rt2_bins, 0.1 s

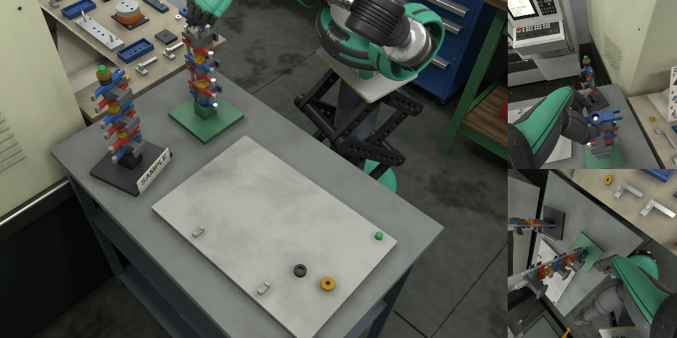R 404 -235 247, -2 99 -17, 40 -15 -90, 96, tips 15 -12 123, 21 106 124, 4 106 125, -13 107 122, -28 104 102. L 502 -87 351, 19 -44 -88, -92 -40 1, 14, tips 15 -27 124, 15 -67 125, 7 -45 62, -10 -43 56, -22 -42 51. Base. Camera 918 925 1079, -31 -55 -77, -86 50 -1

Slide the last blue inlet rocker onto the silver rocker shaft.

0 128 128 128 128 128 128 0 128 128 128 128 128 128 128 128 128 128 128 128 128 128 128 128 128 122 128 128 128 255 128 128 128 128 128 128 128 128 128 128 128 128 128 128 128 128 128 128
